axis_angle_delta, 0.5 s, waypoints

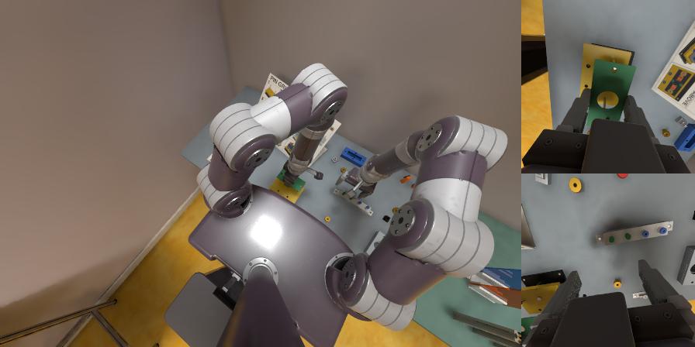R 410 -136 150, 0 0 -100, 0 -100 0, 94. L 306 91 148, 1 1 -100, 100 -1 1, 55. Base. Camera -10 32 917, 31 22 -92, 57 -82 0

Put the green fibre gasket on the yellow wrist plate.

right position: 0.0 0.0 0.0; rotation: -0.04 -0.98 0.19 0.1
left position: 0.0 0.0 -1.3; rotation: -0.93 0.11 -0.34 0.2; gripper: 4.5
base: 0.0 0.0 0.0
